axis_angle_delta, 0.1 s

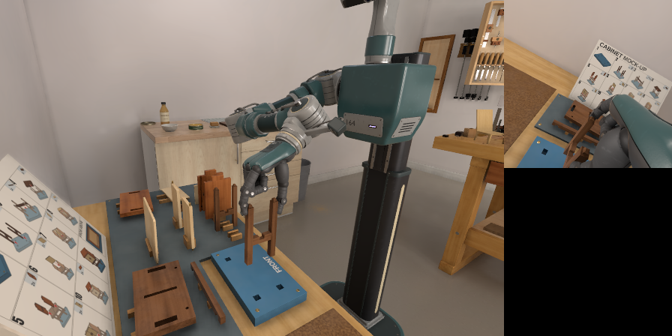R 532 133 180, 21 18 -96, 98 -5 20, 42, tips 15 8 124, 15 86 125, 6 45 63, -10 42 56, -22 42 51. Base. Camera 788 511 418, -49 -81 -32, -86 52 2

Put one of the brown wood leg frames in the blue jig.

position: 0.4 3.3 -2.3; rotation: 0.98 -0.14 -0.10 0.3; gripper: 2.7; thumb: 0.1 2.6 -0.3; index: 0.2 -2.7 -0.3; middle: 0.0 0.0 -0.1; ring: 0.0 0.0 0.0; little: 0.0 0.0 -0.1
base: 0.0 0.0 0.0
